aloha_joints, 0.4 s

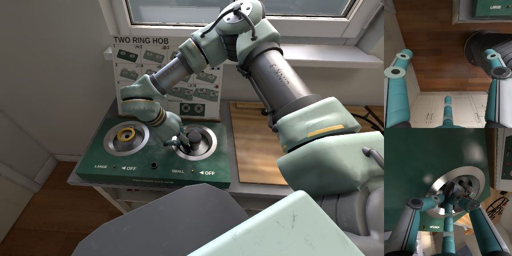R joints 105 16 -122 107 -115 105 -32, 432 -156 81, -5 -45 -89, -10 -89 45, 4, tips 0 -16 146, 6 5 146, -5 4 146. L joints 125 64 -104 106 -117 129 -93, 418 370 286, 0 0 -100, 0 -100 0, 142, tips 0 82 147, 71 -41 147, -71 -41 147. Torso joints 305. Base. Head -25 49. Camera 96 -32 558, 59 -28 -75, -43 -90 0
[2.185, 1.111, -1.807, 1.855, -2.037, 2.257, -1.632, 1.00, 0.000, 0.082, 0.147, 0.071, -0.041, 0.147, -0.071, -0.041, 0.147, 1.839, 0.273, -2.123, 1.871, -2.010, 1.836, -0.552, 0.03, 0.000, -0.016, 0.146, 0.006, 0.005, 0.146, -0.005, 0.004, 0.146, 0.305, 0.000, 0.000, 0.000, -0.443, 0.849]

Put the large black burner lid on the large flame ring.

[2.185, 1.112, -1.807, 1.855, -2.037, 2.257, -1.632, 1.00, 0.000, 0.082, 0.147, 0.071, -0.041, 0.147, -0.071, -0.041, 0.147, 1.849, 0.270, -2.115, 1.870, -2.000, 1.841, -0.556, 0.02, 0.000, -0.002, 0.138, -0.012, -0.007, 0.133, 0.012, -0.006, 0.133, 0.305, 0.000, 0.000, 0.000, -0.443, 0.849]
